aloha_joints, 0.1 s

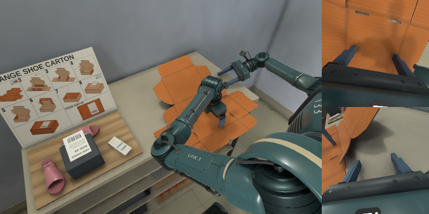R joints 36 29 -19 55 97 -72 96, 594 -223 24, 33 83 -44, 93 -37 0, 81. L joints 54 16 -70 93 61 -88 157, 427 -14 16, 0 -21 -98, -100 2 0, 100. Torso joints 361. Base. Camera 49 449 696, 60 -32 -73, -51 -86 -4
[0.951, 0.288, -1.225, 1.619, 1.064, -1.528, 2.734, 0.91, 0.628, 0.502, -0.325, 0.967, 1.697, -1.248, 1.681, 0.73, 0.361, 0.000, 0.000, 0.000]

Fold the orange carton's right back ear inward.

[0.941, 0.289, -1.235, 1.612, 1.049, -1.515, 2.730, 0.91, 0.577, 0.548, -0.329, 1.064, 1.718, -1.338, 1.674, 0.55, 0.361, 0.000, 0.000, 0.000]
